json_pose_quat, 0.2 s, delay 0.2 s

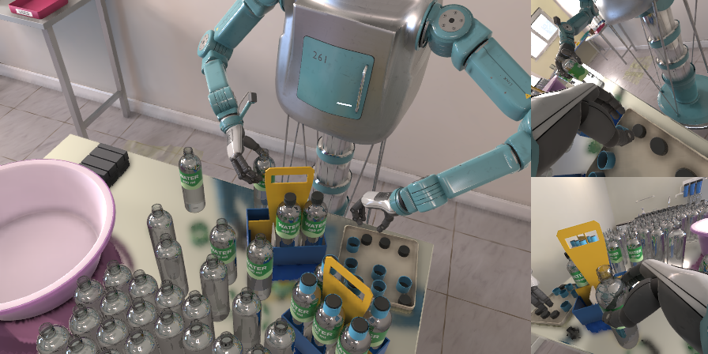R 365 -66 152, -10 82 -57, 99 12 0, 52, tips 15 14 124, 21 81 125, 4 80 125. L 319 240 79, 0 0 -100, 9 100 0, 35, tips 15 -22 124, 21 -72 126, 4 -72 126. Base. Camera 1123 385 1003, -61 -36 -71, -52 85 2
{"right": {"position": [0.365, -0.066, 0.152], "rotation": [0.348, -0.587, -0.663, -0.308], "gripper": 0.052, "thumb": [0.015, 0.014, 0.124], "index": [0.021, 0.081, 0.125], "middle": [0.004, 0.080, 0.125]}, "left": {"position": [0.319, 0.240, 0.079], "rotation": [0.001, 0.046, 0.999, -0.001], "gripper": 0.035, "thumb": [0.015, -0.022, 0.124], "index": [0.021, -0.072, 0.126], "middle": [0.004, -0.072, 0.126]}, "base": [0.000, 0.000, 0.000]}

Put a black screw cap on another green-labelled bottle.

{"right": {"position": [0.365, -0.066, 0.151], "rotation": [0.348, -0.587, -0.663, -0.307], "gripper": 0.037, "thumb": [0.017, 0.037, 0.120], "index": [0.021, 0.067, 0.123], "middle": [0.004, 0.072, 0.124]}, "left": {"position": [0.319, 0.240, 0.048], "gripper": 0.036}}
